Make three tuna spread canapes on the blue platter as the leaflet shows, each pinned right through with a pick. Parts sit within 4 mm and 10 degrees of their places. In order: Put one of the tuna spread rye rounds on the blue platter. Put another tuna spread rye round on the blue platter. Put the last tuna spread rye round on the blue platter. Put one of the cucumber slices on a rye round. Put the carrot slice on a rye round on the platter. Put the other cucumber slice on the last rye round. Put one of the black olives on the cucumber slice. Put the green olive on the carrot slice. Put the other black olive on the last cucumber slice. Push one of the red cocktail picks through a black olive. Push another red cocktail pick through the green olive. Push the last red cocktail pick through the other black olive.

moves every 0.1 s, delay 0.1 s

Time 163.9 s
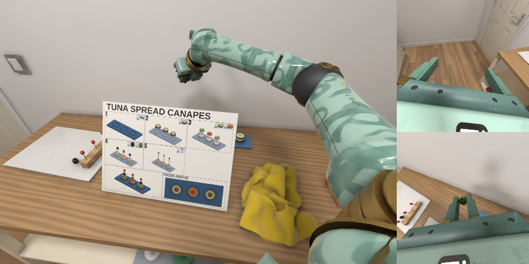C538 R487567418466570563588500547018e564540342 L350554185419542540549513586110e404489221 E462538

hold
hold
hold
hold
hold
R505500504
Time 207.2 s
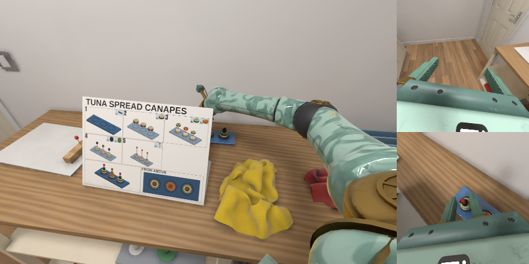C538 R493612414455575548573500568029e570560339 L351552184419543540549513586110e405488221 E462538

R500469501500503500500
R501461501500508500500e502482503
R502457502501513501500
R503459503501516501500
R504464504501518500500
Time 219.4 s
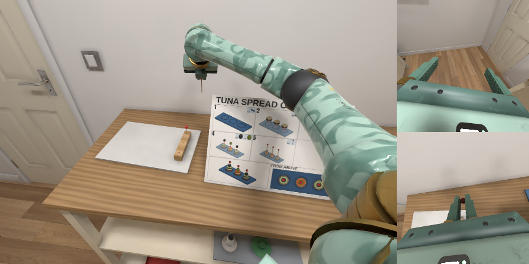C537 R504566422504572570600500494012e559543343 L351552184419543540549513586110e405488221 E462538

B476463500
B476461501
B475459501
B474458501
B473458501
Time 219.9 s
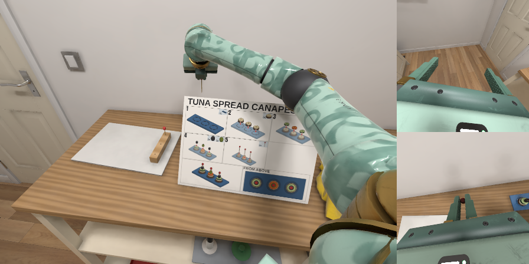C537 R504566422504572570600500494012e559543343 L351552184419543540549513586110e405488221 E462538

B473458501
B474458501
B476460501
B477462501
B478465501
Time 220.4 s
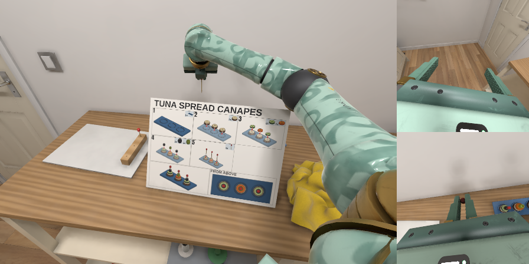C538 R504566422504572570600500494012e559543343 L350552184419542540549513586110e405488221 E462538

B480468501
B482471501
B484475501
B487480500
B490484500
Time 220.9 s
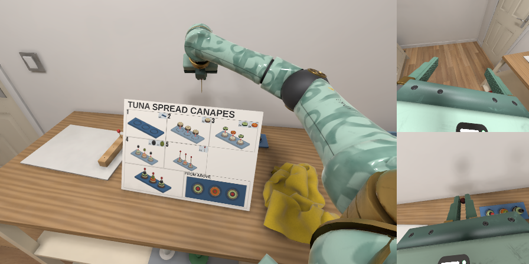C538 R504567422504572570600500494012e559543343 L350552184419542540549513586110e405488221 E462538

B493489500
B496494500
hold
hold
hold
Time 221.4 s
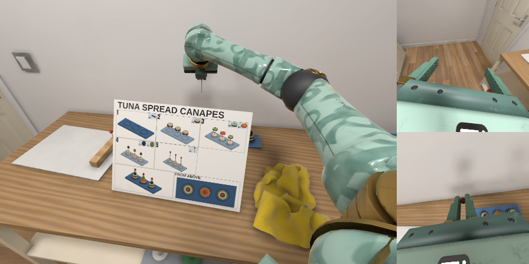C538 R504566422504572570600500494012e559543343 L351552184419542540549513586110e405488221 E462538

hold
hold
R505500498500499500500
R510501495500498500500
R517503493500496500500
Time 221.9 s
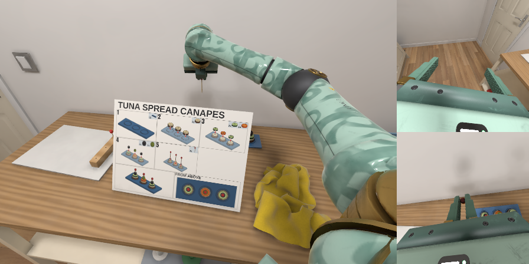C538 R505567422504572570600500495012e560543343 L351552184419543540549513586110e405488221 E462538

R523506492499494500500
R529512489499491500500
R532517487499489500500
R532522487498486500500
R531526487498485500500
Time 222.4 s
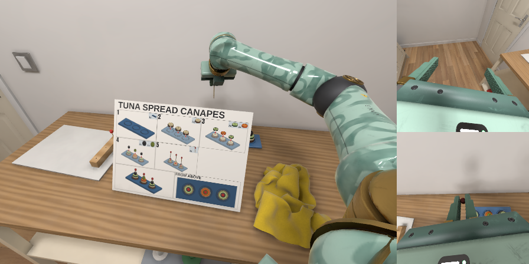C538 R518571417494572569600500508012e579546338 L351552184419543540549513586110e405488221 E462538

R529529487499484500500
R527531488499484500500
R525532489499486500500
R522532490499488500500
R517528492499490500500
